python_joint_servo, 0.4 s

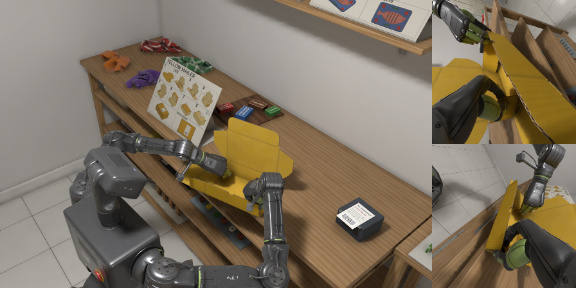R joints 75 36 -53 91 87 -83 -51, 535 -123 905, 35 -8 -93, -6 99 -10, 16, tips 23 29 122, 21 60 122, 6 60 121, -9 40 58, -21 40 53. L joints 86 44 -82 107 59 -51 -15, 570 106 881, 62 17 -77, -29 96 -2, 0, tips 15 -44 121, 18 -56 124, 7 -54 122, -10 -43 56, -22 -42 51. Torso joints 266. Base. Camera -303 -823 2022, 53 59 -61, 74 -67 0
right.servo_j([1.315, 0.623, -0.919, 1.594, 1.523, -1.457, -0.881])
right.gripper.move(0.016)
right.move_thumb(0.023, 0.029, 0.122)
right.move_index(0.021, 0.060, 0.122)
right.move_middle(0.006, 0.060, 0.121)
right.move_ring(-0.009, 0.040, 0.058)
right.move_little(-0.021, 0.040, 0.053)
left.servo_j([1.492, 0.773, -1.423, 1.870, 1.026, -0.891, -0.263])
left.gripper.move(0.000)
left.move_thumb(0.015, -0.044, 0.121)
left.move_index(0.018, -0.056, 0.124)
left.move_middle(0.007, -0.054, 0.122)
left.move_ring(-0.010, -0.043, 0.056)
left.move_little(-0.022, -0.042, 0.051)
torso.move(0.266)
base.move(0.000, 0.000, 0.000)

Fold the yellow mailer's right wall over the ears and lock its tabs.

right.servo_j([1.308, 0.600, -0.959, 1.584, 1.477, -1.454, -0.900])
right.gripper.move(0.000)
right.move_thumb(0.021, 0.067, 0.106)
right.move_index(0.021, 0.047, 0.119)
right.move_middle(0.005, 0.050, 0.118)
right.move_ring(-0.010, 0.042, 0.057)
right.move_little(-0.021, 0.041, 0.051)
left.servo_j([1.486, 0.767, -1.429, 1.864, 1.040, -0.886, -0.271])
left.move_thumb(0.020, -0.074, 0.102)
left.move_index(0.020, -0.037, 0.115)
left.move_middle(0.005, -0.041, 0.116)
left.move_little(-0.021, -0.041, 0.052)
